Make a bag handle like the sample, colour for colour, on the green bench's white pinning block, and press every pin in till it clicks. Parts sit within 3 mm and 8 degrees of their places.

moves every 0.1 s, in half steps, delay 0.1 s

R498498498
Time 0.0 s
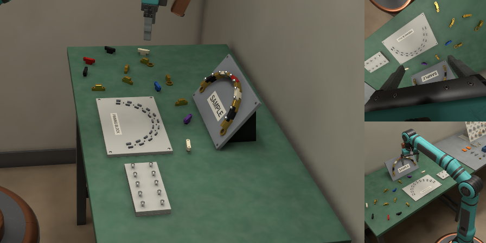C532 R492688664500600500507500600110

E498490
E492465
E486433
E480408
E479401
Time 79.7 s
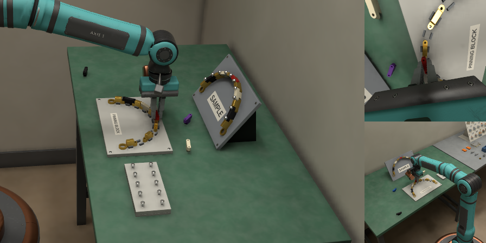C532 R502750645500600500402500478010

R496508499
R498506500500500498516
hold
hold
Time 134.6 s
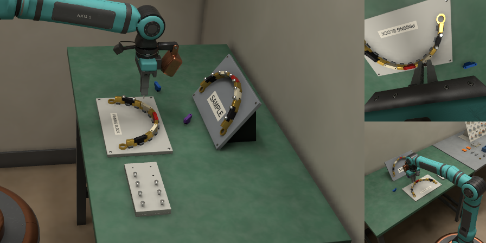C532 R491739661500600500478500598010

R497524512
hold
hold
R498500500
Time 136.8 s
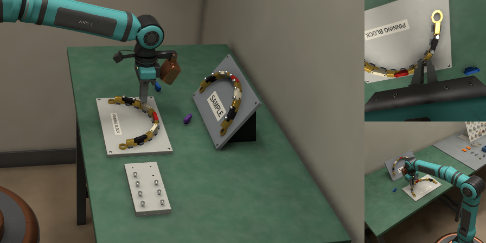C532 R491747662500600500478500598010

R498500498500502500510
R498500498500502500508
hold
hold
R496492499
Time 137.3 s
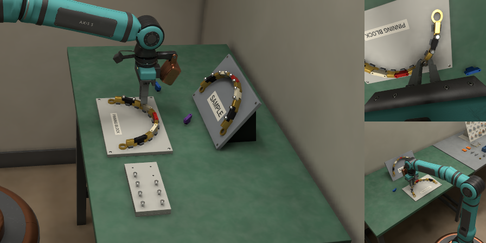C532 R491747662500600500479500598018

R496484499
R498480500
R498484500
hold
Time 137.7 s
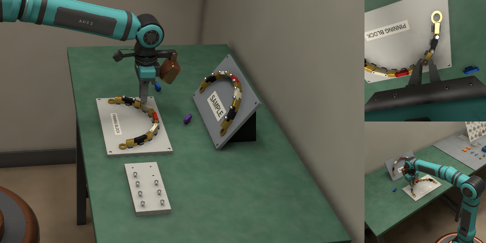C532 R491745662500600500479500598018

hold
R498496500500500500482
hold
hold
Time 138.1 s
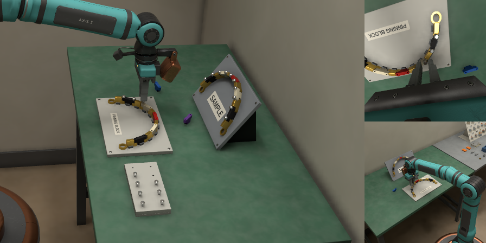C532 R491745662500600500479500598000

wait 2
R498506500
R498514500
R498522498
R498524498
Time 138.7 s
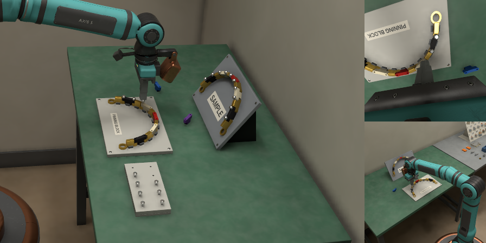C532 R491746662500600500479500598000

R498522498
R498520498
R498514498
hold
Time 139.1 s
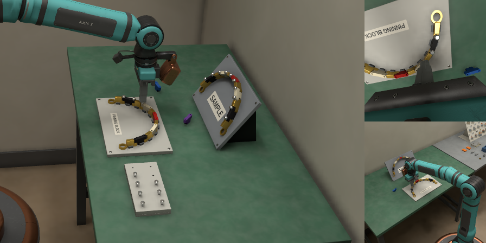C532 R491747662500600500479500598000

R498504498
R498498498500500500517
R498496498
hold
hold
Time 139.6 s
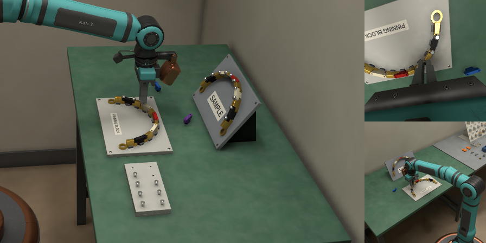C532 R491747662500600500479500598017

hold
R498502500
R498508500
R498508500
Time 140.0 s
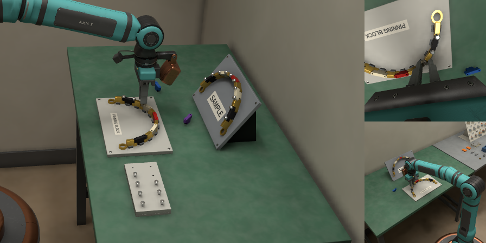C532 R491748662500600500479500598017

R498504500
R498500500
R498498500500500500483
hold
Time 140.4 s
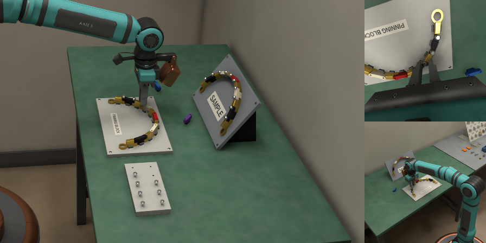C532 R491749662500600500479500598017

hold
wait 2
R498492498
R498486498
R498488498
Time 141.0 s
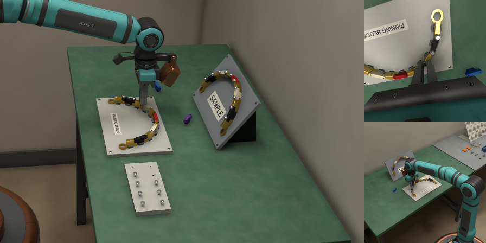C532 R491749662500600500479500598010

R498494500
hold
hold
hold
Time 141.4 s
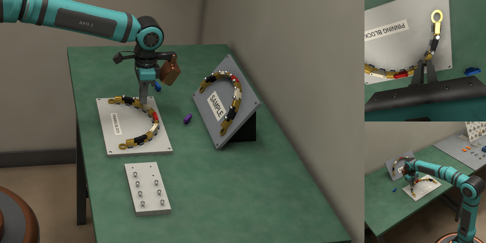C532 R491748662500600500479500598010

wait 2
R498502498
R498506498
R498506498
R498502500500500498513
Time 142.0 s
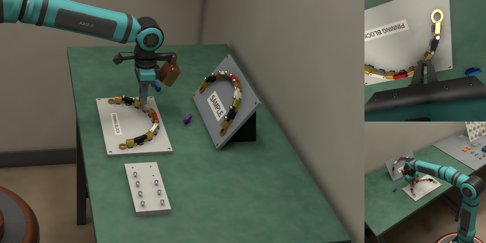C532 R491749662500600500479500598010

hold
hold
hold
R498494498
R499480496
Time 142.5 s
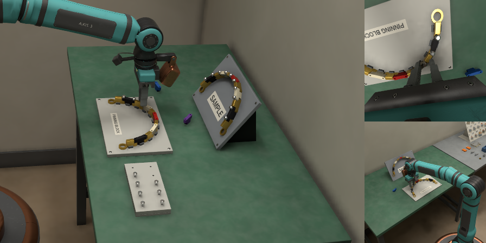C532 R491749662500600500479500598023

R498466489
R498458465
R498462436
R499472402
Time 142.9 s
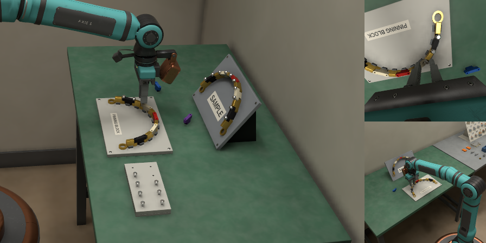C532 R491744660500600500479500598023

R498480379
R497488366
R496494360
R496498358
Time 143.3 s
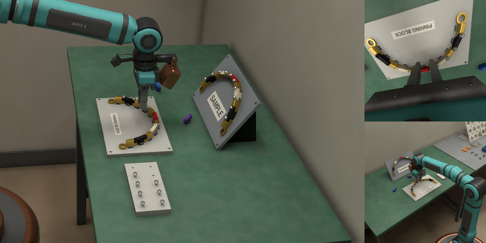C532 R491741643500600501479499598023

R496498358
R496498358
R496498358
R498498358
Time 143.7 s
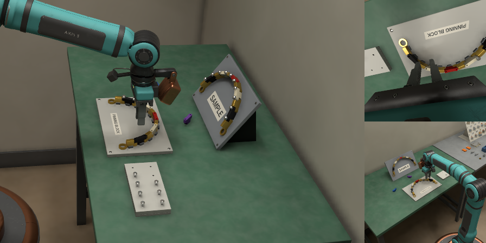C532 R490741620500600501479499598023

R498498358
R498498358
R496498358
R497504362
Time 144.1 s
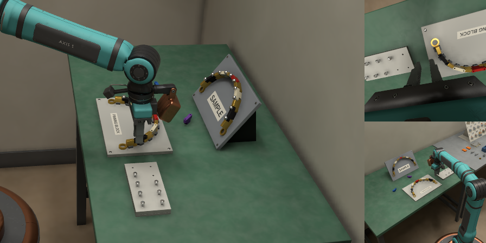C532 R490741594501600501479499598023

R497512372
R499524403
R499532438
R498530471
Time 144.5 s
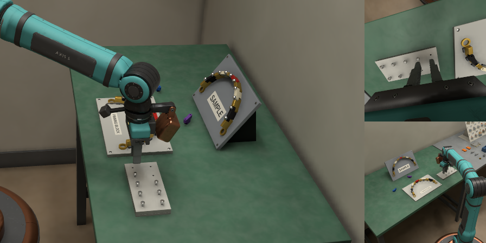C532 R490743576501600501479499598023

R498524489
hold
hold
hold
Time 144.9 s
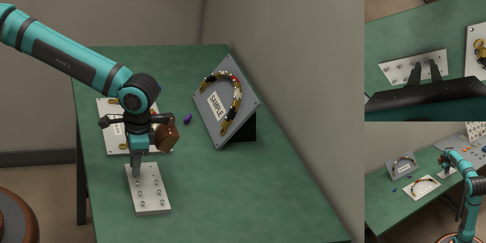C532 R490748573500600500479500598023

hold
hold
hold
R499498504
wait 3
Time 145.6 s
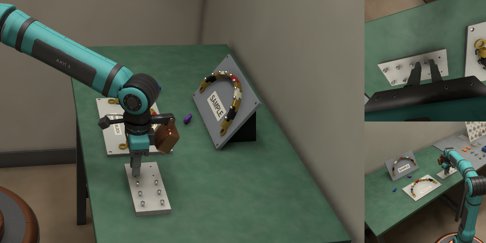C532 R490748573500600500479500598023

R498506502
R498512502500498500500
R500516502
R500512502
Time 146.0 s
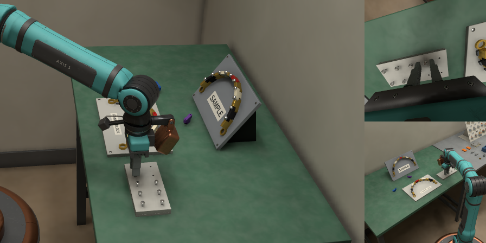C532 R490750573500600500478500598023

R500508502
hold
hold
hold
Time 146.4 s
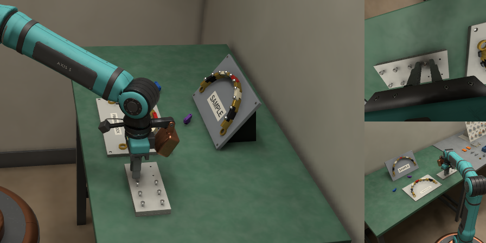C532 R490751573500600500478500598023

R498498500500500500477
hold
hold
hold
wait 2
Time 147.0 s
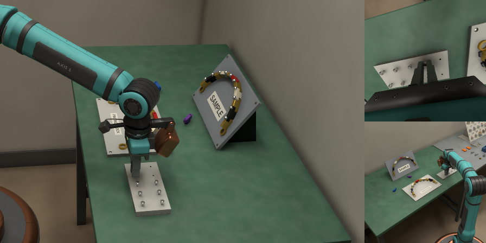C532 R490751573500600500478500598010

R498484502
R499470504
R499446512
R501432525
R503432560
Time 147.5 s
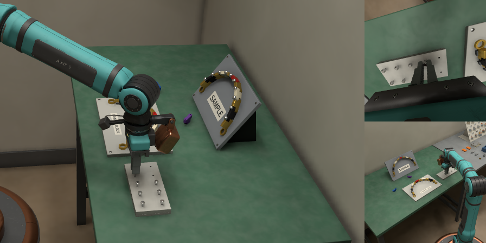C532 R490747573500600500478500598010

R505444595
R507464623
R506478635
R507490639
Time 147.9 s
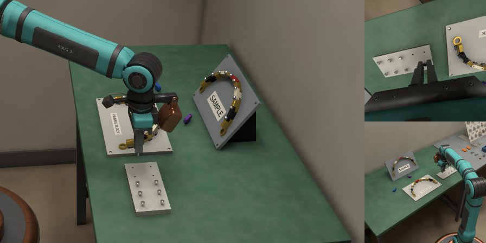C532 R491738586500600500478500598010

R509496641
R509498641
R509498641
R509498641
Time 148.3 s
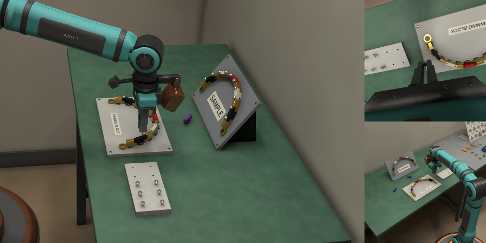C532 R493737612500600500478500598010

R508500643
R508500643
R509500641
R508502637
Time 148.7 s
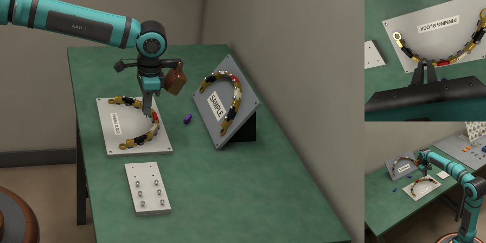C532 R495737635500600500478500598010

R508506627
R505520595
R503530560
R500530529
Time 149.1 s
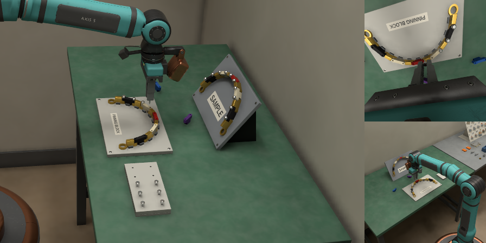C532 R496738653500600500478500598010

R500522510
hold
hold
R498500500
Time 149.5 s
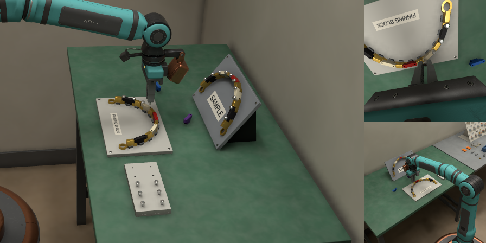C532 R496743657500600500478500598010

hold
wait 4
R499496496
hold
hold
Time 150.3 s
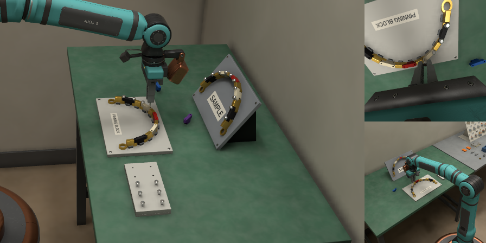C532 R496743656500600500478500598010

hold
hold
R498502500
R498508500
R498514500
